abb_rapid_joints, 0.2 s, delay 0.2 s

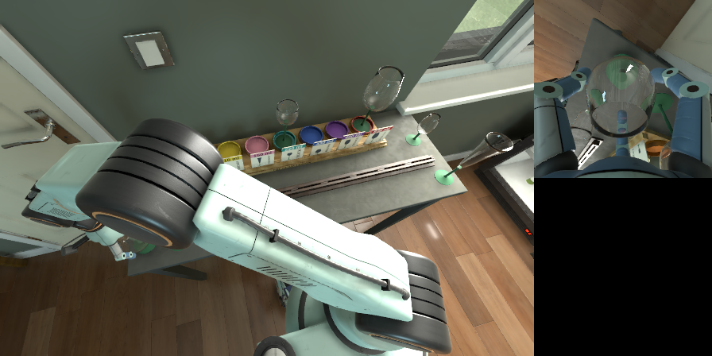R joints -62 50 76 -7 51 67, 267 543 85, -1 0 -100, 100 0 -1, 89, tips 0 -56 147, 46 24 146, -44 24 147. Torso joints 286. Base. Head -14 62. Camera 34 195 717, 45 -11 -88, -24 -97 0
MoveAbsJ [-61.9,50.0,75.6,-7.4,51.3,66.5], vmax, fine, tool0;
g_MoveTo 89.4;
Set_thumb [0.0,-56.2,147.0];
Set_index [45.6,24.4,146.3];
Set_middle [-44.2,23.5,146.6];
Set_torso [285.7];
Set_base [0.0,0.0,0.0];
Set_head [-13.8,62.2];

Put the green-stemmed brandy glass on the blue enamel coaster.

MoveAbsJ [-61.5,43.2,77.3,-6.9,56.4,65.3], vmax, fine, tool0;
g_MoveTo 74.5;
Set_thumb [0.0,-46.8,146.8];
Set_index [28.4,16.4,144.4];
Set_middle [-27.1,15.5,144.4];
Set_head [-13.6,62.2];
